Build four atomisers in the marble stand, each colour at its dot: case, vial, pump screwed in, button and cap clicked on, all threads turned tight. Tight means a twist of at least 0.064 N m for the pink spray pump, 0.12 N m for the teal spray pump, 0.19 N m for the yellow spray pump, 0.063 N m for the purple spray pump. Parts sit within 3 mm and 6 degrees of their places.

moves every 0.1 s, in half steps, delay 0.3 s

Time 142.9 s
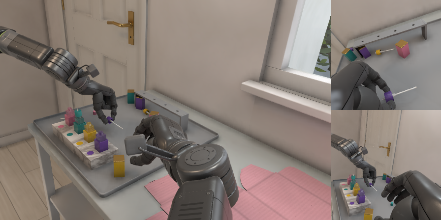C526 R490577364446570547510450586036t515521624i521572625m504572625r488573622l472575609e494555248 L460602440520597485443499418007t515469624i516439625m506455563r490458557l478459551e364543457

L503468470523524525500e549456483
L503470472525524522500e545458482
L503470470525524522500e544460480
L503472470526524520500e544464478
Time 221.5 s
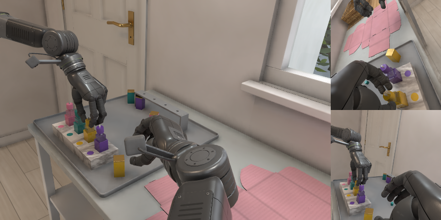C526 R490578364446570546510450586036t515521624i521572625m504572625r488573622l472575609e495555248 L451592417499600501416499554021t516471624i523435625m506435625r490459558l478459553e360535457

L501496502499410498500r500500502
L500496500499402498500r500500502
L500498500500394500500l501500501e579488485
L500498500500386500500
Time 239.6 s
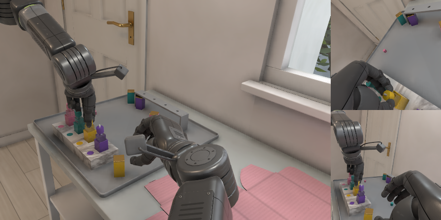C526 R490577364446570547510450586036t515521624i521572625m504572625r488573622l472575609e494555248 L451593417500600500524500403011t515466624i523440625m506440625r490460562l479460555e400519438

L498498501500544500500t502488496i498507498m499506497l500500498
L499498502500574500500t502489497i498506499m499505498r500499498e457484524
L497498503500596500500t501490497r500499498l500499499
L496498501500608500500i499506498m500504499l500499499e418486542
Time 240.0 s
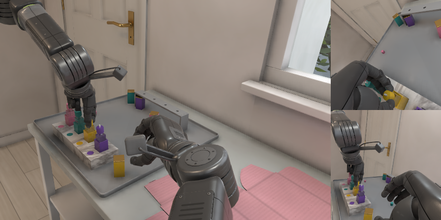C526 R490577364446570547510450586036t515521624i521572625m504572625r488573622l472575609e494555248 L452593417500600500516500401011t515466624i524440625m507440625r490459558l479459553e399519438

L496498499498614501500t500491498m500503499r500499499
L498498499498618501500t500492498i499505498m500502499r499499499e394506546
L498498501499618498500t500493498i499504499
L498498501499612498500t499494498e402510530
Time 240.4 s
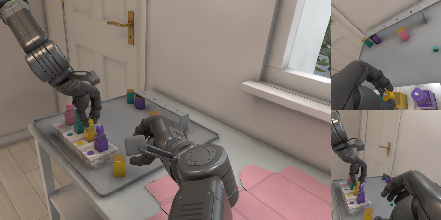C526 R490577364446570547510450586036t515521624i521572625m504572625r488573622l472575609e494555248 L452593417500600500455500411012t516467624i524440626m506440625r490458556l478458551e389516444

L496500501499602498500m500502499e424502516
L498498501498592501500r500500501
L498498501498582501500t500491497i499505498e467488500
L499498502498574499500t500490497i499506498m500503499r500499500
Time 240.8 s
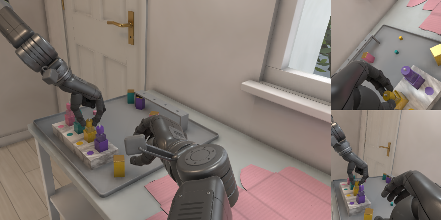C526 R490577364446570547510450586036t515521624i521572625m504572625r488573622l472575609e494555248 L451593417499600500406500467013t515467624i524440626m506440625r490458556l478458551e369518452

L499496502499568496500t500489497m500504499e482526511
L501498502499566498500t500487496i499507498m500505498e487568522
L500498500500572500500e498594523
L498502501500580500500t500488497e511612520
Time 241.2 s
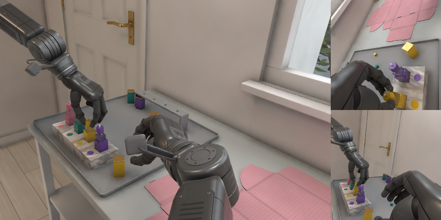C526 R490577364446570547510450586036t515521624i521572625m504572625r488573622l472575609e494555248 L451593417499600500402499519012t515467624i523440625m506440625r490457556l478458551e362516453

L498496501500588500500t500489497m500504499e527602509
L496500501500600500500t500490497i499506498
L498498499500608500500t500491497i499505498m500503498
L498498499499606498500t499493498m500502499
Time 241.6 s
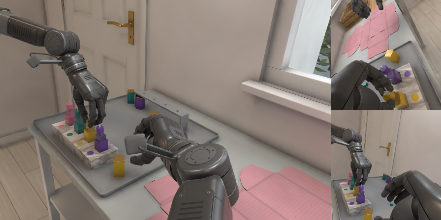C526 R490577365446570547510450586036t515521624i521572625m504572625r488573622l472575609e494555248 L452592417500600500418500557012t515467624i524440626m506440625r490457556l478458551e361531457

L498498499499594498500t499496499i500503499m500501499e579512479
L498498499500562500500t500499500i500501500m500501500
L498498499500530500500t499500500i500499500m500499500
L498498501502506499500t499501500i500499500m500498501
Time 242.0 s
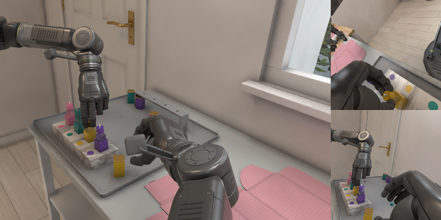C526 R490577364446570546510450586036t515521624i521572625m504572625r488573622l472575609e494555248 L451593417500600500479500598012t515467624i524440625m506440625r490457556l478458551e373543455

L496498501502488499500t499501499i500498500m500497500
L498498501502458499500t499502499i500497500m500497500
L496498501500426500500t499504500i500495500m500496500r500501502l500501501e437490519
L496498501500402500500r500502503l501502503
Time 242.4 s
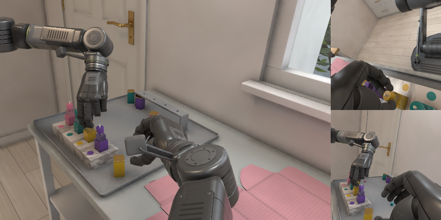C526 R490577364446570546510450586036t515521624i521572625m504572625r488573622l472575609e494555248 L452593417500600500498500600016t516469625i524438625m506438625r490457556l478458551e379544453

L496498501500392500500r500503504l501502505
L498498499499398498500m501499500r500501507e434460509
L499496498499406498500
L498496499499414498500r500500504l500500502e468446498
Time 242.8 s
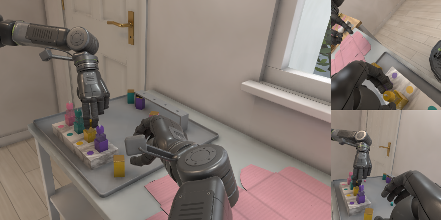C526 R490577364446570546510450586036t515521624i521572625m504572625r488573622l472575609e494555248 L451593417499600500450499587024t515473624i524434625m506434625r490459559l479460553e370542456

L498496501499416498500
L498498499500420500500l500500502e497482497
L498500499500416500500
L500498500500412500500l500500502
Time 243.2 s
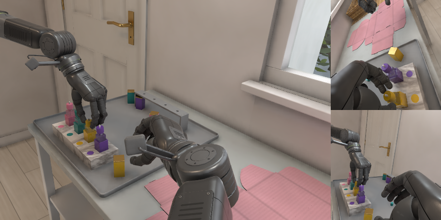C526 R490577364446570547510450586036t515521624i521572625m504572625r488573622l472575609e495555248 L451593417500600500409500542025t515473624i524433626m507434625r490460565l478461557e359534457

L500498500499406498500
L501496502499398498500l501500501
L500498500500390500500e590494482
L500498500500386500500
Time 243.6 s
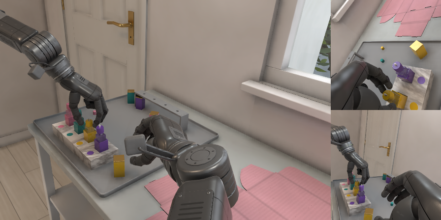C526 R490577364446570546510450586036t515521624i521572625m504572625r488573622l472575609e494555248 L451593417499600500401499488025t515473624i524433626m507434625r490460566l478461559e360531457

L500496500502384499500e616494461
L498498501502384501500e612492454
L498498499501384502500t500497500i500503500m500503500e603460444
L496498499501392502500t500495500i500506500m500505500e588434435
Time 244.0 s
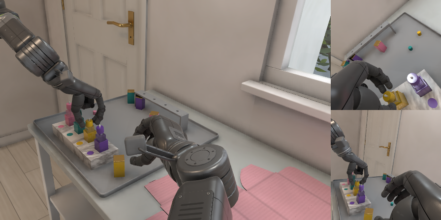C526 R490577364446570546510450586036t515521624i521572625m504572625r488573622l472575609e495555248 L452593417500600499433500426025t515473624i524433626m507434625r490460566l479461560e375531454

L496496501502404501500t500495500m500505500e570446442
L496496501501434502500t500499500i499501500m500501500
L498498501500466500500t501490497i499505498m499505498r500500499l500500499
L496500501500492500500t502479493i498510497m499510496r500500497l500500497
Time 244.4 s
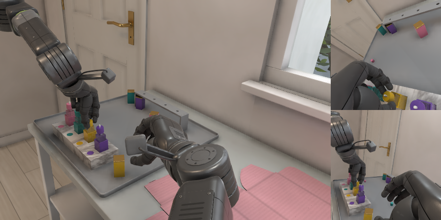C526 R490577364446570546510450586036t515521624i521572625m504572625r488573622l472575609e494555248 L452593417500600500500500400017t515470624i524437626m507437625r490460566l479461560e394525444

L498498501500510500500t503473489i498513495m499513494
L498498501500538500500i498513495r500500497l501500497
L498498501500566500500t504477491r500500497e461484523
L496498501500588500500t503480492m500511495l501499498
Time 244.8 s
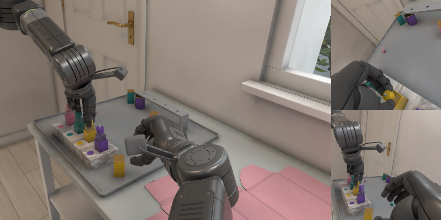C526 R490577365446570546510450586036t515521624i521572625m504572625r488573622l472575609e494555248 L451593417500600500522500402011t514466624i524440625m506440625r490460564l479461558e400522440

L496498501498600501500t502481493i498511496m500509496r500500497l500500498
L498498501498606501500t499483494i498509497m500506497l500500498e414492541
L498498499499606498500t497485495i498508497m500504498r500499497l500500498
L498498499499608498500t494487495m501502499l500499498
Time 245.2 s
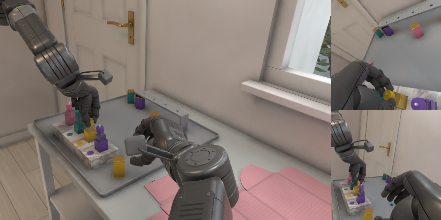C526 R490577364446570547510450586036t515521624i521572625m504572625r488573622l472575609e495555248 L452593417500600500477500403010t518466624i524440625m506442624r490460561l479460555e393520443

L498498499499606498500t492489496e400514535
L498498501500606500500t490489496i499511497m501501500r500499499l500499499
L498498499500604500500t494486495i498514496m500501500l500499499
L498498499500594500500m500499501r500499499e447502510
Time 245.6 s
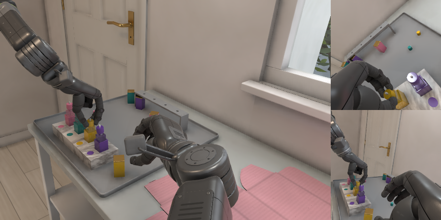C526 R490577364446570547510450586036t515521624i521572625m504572625r488573622l472575609e494555248 L451593417500600500420500440010t519465624i524437625m506443623r490459558l478460552e376520451

L497500497498584499500t503493498i499509497m500502499r499499499l500499499
L497500497498574499500t506496499i500506498r499499499
L497500495498572501500t505499501i500505499m500501500
L494500493500572500500t504501501i499504499m500498501r500499500e499554513
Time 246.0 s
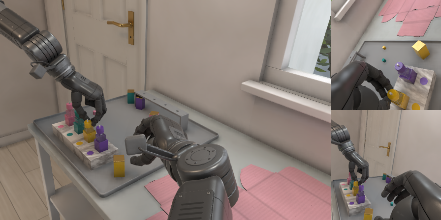C526 R490577365446570546510450586036t515521624i521572625m504572625r488573622l472575609e494555248 L452593418500600501400500501000t510458621i523441625m506444623r490458556l478459551e362522455

L494502493498562501500t503502501i499504499l501501501e505556511
L493502496498540501500t502503501i500503499m500497501r500500502l501501502
L492500494499520502500t502503501i500503499m500497501
Lt501506501i500499500m500495501r500502504
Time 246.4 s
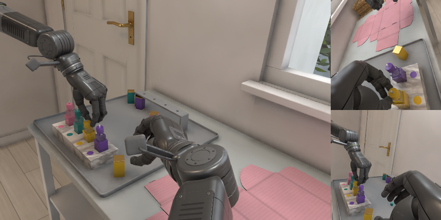C526 R490577364446570547510450586036t515521624i521572625m504572625r488573622l472575609e494555248 L452592418501600501411500546003t513460622i523440626m506444623r490457556l478458551e360526456

L493502496t501509501i500495500m500493501r500501503l501502505
Lt502509501i500494500m500493501r500502506l500501504
Lt501506501i500495500r500501505
Li500498500r500501504l500500502
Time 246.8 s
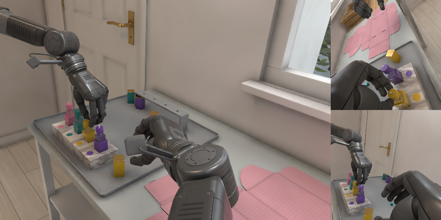C526 R490577364446570547510450586036t515521624i521572625m504572625r488573622l472575609e494555247 L452592417501600500418501557012t513466624i523439626m506439625r490459559l479459553e360531457

Lt500501500
Ll500500502
hold
Ll500500501
hold
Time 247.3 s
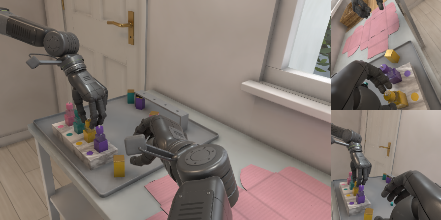C526 R490577364446570546510450586036t515521624i521572625m504572625r488573622l472575609e494555248 L452593417500600500418500557025t515473624i523433625m506434625r490460566l478460558e360531457

hold
L498496499l501501501
L497494497t500497500i500503500m500503500
Lt500495500i500505500m500505500
Lt500495500i500505500m500505500
Lt500496500i500505500m500505500
Lt500496500i500505500m500505500
Lt500501500i500506500m500501500
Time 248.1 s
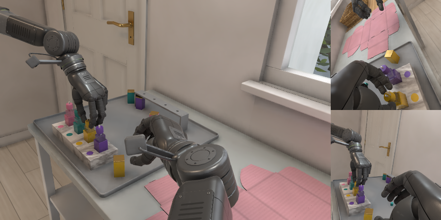C526 R490577364446570547510450586036t515521624i521572625m504572625r488573622l472575609e494555248 L451592417500600500418500557019t515471624i524436626m506436625r490460566l479461560e360531457

Lt501488496i499505498m500505497r500499499l500500499
Lt502476491i498509496m499510495r500500497l500500497
L498498501500504500500t503471488i498511495m499511494l501500497
L498498499500522500500t502478492i498510496m500509496r500500497
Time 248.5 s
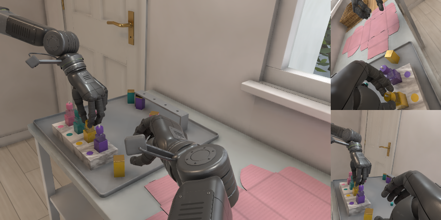C526 R490577364446570547510450586036t515521624i521572625m504572625r488573622l472575609e494555248 L451592417500600500418500557014t515469625i524441626m506440626r490460566l479461560e360531457

L498498499500544500500i498511496r500500497l501499497
L498498501500566500500i497512495m500510495
L498498501500578500500t502478491r500500497l500500498e548532495
L498498501500586500500r500499497l500500498
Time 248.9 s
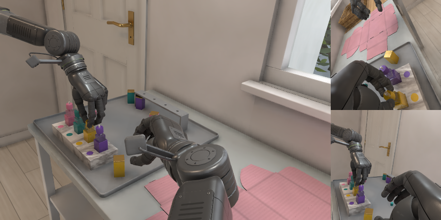C526 R490577364446570547510450586036t515521624i521572625m504572625r488573622l472575609e494555248 L451592417500600500420500561010t515466624i524440626m506441625r490460563l479461557e361531457

L498498499499586498500t499476491i498514495l500500498
L498496499499578498500t496474489i498517494m500510495r500499498l500499498e564514485
L496496499500564500500t494473488i498518493
L496496499500540500500t492474488r500499499l500499499
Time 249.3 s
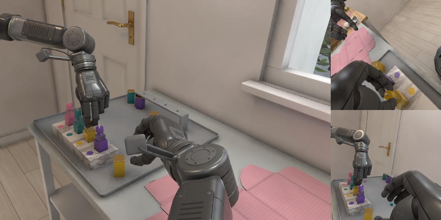C526 R490577365446570546510450586036t515521624i521572625m504572625r488573622l472575609e494555248 L451592417499600500457500590010t520466624i523439625m506443624r490460559l479461554e369538456

Lt491474488i496519492l500499499
Lt490474488m500507496r499499499
hold
Lt489475488i497520492r500499499
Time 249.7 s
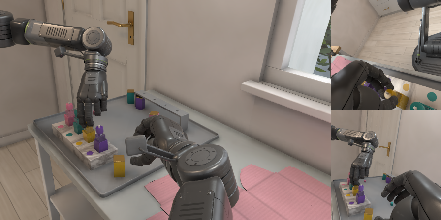C526 R490577364446570547510450586036t515521624i521572625m504572625r488573622l472575609e494555248 L452592417500600500498500600007t523464623i525438626m505445623r490459557l478459552e379540453

Lt494487496i499510497m500503499
Lt501500500i500501500m501500500r500500501
Lt500501500i500499500m500499500r500501501
Lt499501500i500498500m500498500
Lt498501500i499498500m500497500
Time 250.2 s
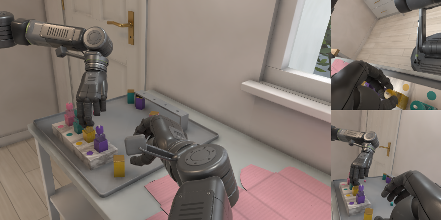C526 R490577364446570547510450586036t515521624i521572625m504572625r488573622l472575609e494555247 L451592417500600499500501600007t523464623i524438626m505445624r490458556l478459551e379540453

Lt498502499i499498499m500496500
Lt495506500i500497499m500490501r500500502l500500502
Lt493506501i500498500m501489502r500502503l500501503
Lt494504501i500499500m501494501r500501506l501503504
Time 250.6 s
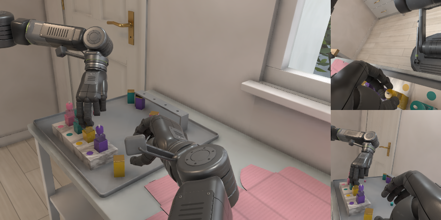C526 R490577364446570547510450586036t515521624i521572625m504572625r488573622l472575609e494555248 L451592417500600499500501600012t524466624i524435626m505444623r490459557l478459551e380540453

Li500501500r500501504l501502505
Lt498500500r500501503l500500503
Lr500500502l500499503
Lt499500500r500500502l500500502
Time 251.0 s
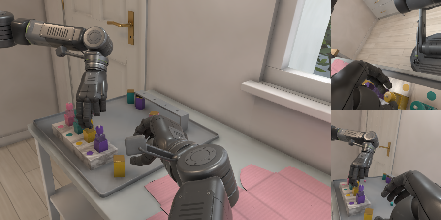C526 R490577364446570547510450586036t515521624i521572625m504572625r488573622l472575609e494555248 L451592417500600499500501600025t517472624i523432626m506433625r490460561l478460554e380540453

hold
Lr500500502
Lr500499501
hold
L498498501500496500500
L498498501500478500500
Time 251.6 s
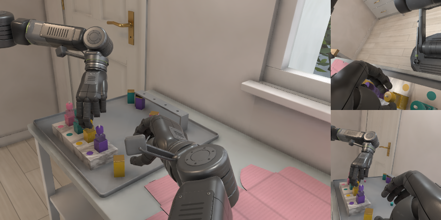C526 R490577364446570547510450586036t515521624i521572625m504572625r488573622l472575609e494555248 L451592417500600499500501600024t515473624i524433625m506433625r490460566l478461559e380540453

L498498501500454500500e461488510
L496498501502432499500
L496498501502422499500
L496500499500414500500
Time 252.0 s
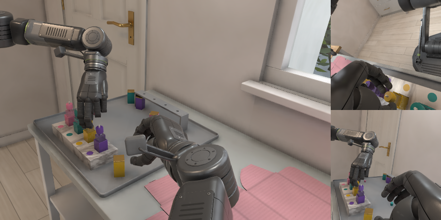C526 R490577364446570547510450586036t515521624i521572625m504572625r488573622l472575609e494555248 L452592417500600500491500600024t515473624i524433625m506433625r490460566l478461559e379540454

L498498501499414498500e442466507
L498496499499422498500
L498496499498436499500
L498496499498460499500
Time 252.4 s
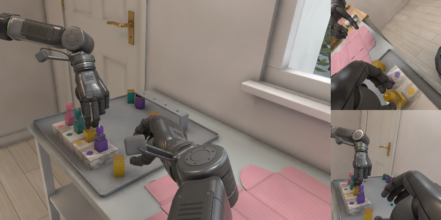C526 R490577364446570546510450586036t515521624i521572625m504572625r488573622l472575609e494555248 L451593417500600500442499582024t515473624i524433625m506433625r490460566l478461559e367537456

hold
L498498501
Lt500498500i500503500m500502500
Lt500496500i500505500m500504500
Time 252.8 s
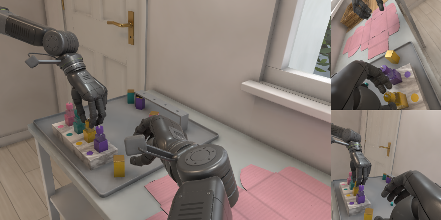C526 R490577364446570547510450586036t515521624i521572625m504572625r488573622l472575609e494555248 L451592417501600500417501556024t515473624i524433625m506434625r490460566l478461559e360530457

Lt500496500i500505500
Lt500496500i500505500m500504500
Lt500496500i500505500m500504500
Lt500501500m500504501
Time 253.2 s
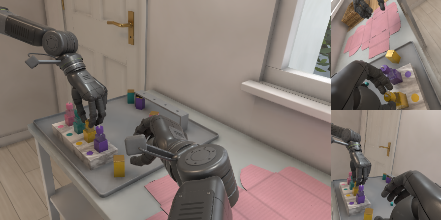C526 R490577364446570546510450586036t515521624i521572625m504572625r488573622l472575609e494555248 L451592417501600500417501555018t515470624i524437626m506436625r490460566l478461559e360530457

Lt500499499i500502499m500499500
Lt501487496i499506498m500504498r500500499l501500499
Lt502474491i498511496m500509495r500500497l501500497
hold
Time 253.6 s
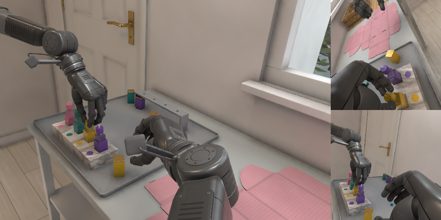C526 R490577364446570547510450586036t515521624i521572625m504572625r488573622l472575609e494555248 L451592417501600500417501555015t515470625i524441626m506440626r490460566l478461559e360530457

L498498499500504500500t502479493i497512496m499510496r500500497l501500497
L498498501501522502500i497513495m499510495r500500497
L498498501501544502500t503479492l500500498
L498500501500564500500t503478491r500500497l500500498
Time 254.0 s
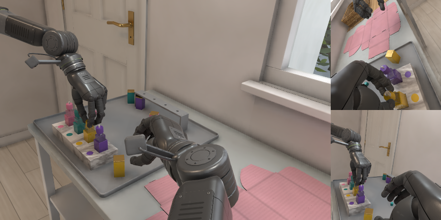C526 R490577364446570547510450586036t515521624i521572625m504572625r488573622l472575609e494555248 L451592417501600500417501555011t515466624i524441626m507440625r490460563l479461557e360530457

L498500501500578500500t502477491l500500498e547528496
L498498501500584500500i498514494r500499497l500499498
L498498499500586500500t498474489i497517493m500510496
L498498499499578498500t496472488i496518493r499499498l500499499
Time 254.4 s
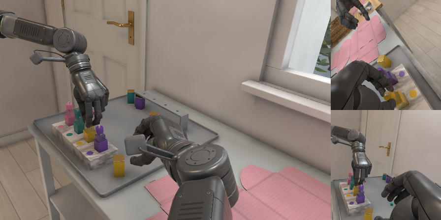C526 R490577364446570546510450586036t515521624i521572625m504572625r488573622l472575609e494555248 L451592417500600500438500578010t518466624i524441626m506441624r491460560l479461554e363535457

L496498499500564500500m500509496r499499499l500499499e556508485
L496498499500540500500t491473488i496519492m500507496
Lt489474488r500499499l500499499
Lt487475488i497521492r500499499
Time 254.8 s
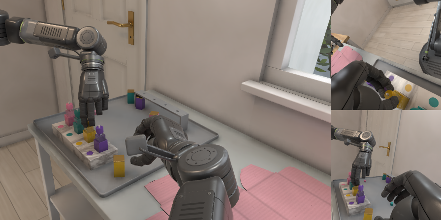C526 R491577364446570546510450586036t515521624i521572625m504572625r488573622l472575609e494555248 L452592417500600500486500599007t525464624i524439626m506444623r490459557l479460552e375539455

hold
Lt485475488m501506497r500499499
Lt494488496i498511497m500503499
Lt501500500i499500500m500501500r500501500
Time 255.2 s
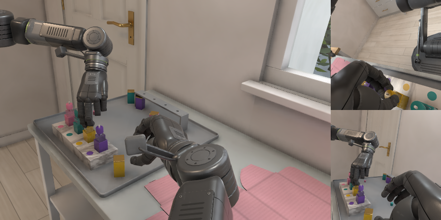C526 R490577364446570547510450586036t515521624i521572625m504572625r488573622l472575609e494555248 L452592417500600500498500600006t526463623i524439626m505445623r490458556l478458551e379539453

Lt500501500i499499500m500499500
Lt499501500i500499500m500498500
Lt498502500i500498499m500497500
L498498501t498502500i500498499m500496500r500499500
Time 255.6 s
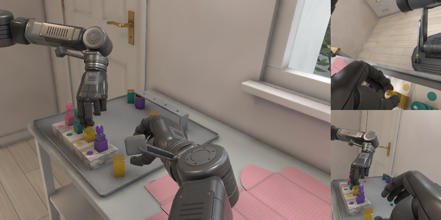C526 R490577364446570547510450586036t515521624i521572625m504572625r488573622l472575609e494555248 L451592417500600500498500600008t527465624i523438627m505445623r490458556l478458551e379539453

Lt494507500i500495499m500490501r500501502l501502502
Lt492506501m501489502r500501506l501502505
Lt492504501i500499500m501493502r500501505l500501504
Lm501498501l500501503
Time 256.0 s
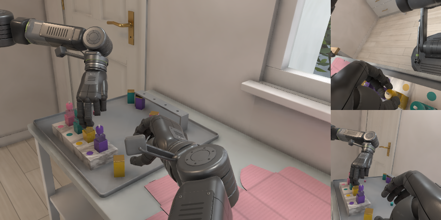C526 R490577364446570546510450586036t515521624i521572625m504572625r488573622l472575609e494555248 L451592417500600500498500600014t526467624i523435626m505442623r490458556l478459551e379539453

Lt497501500r500500502l500500502
Lr500500502
Lr500500502l500500502
Lt499500500r500500502l501501502
Lr500500502l500500502
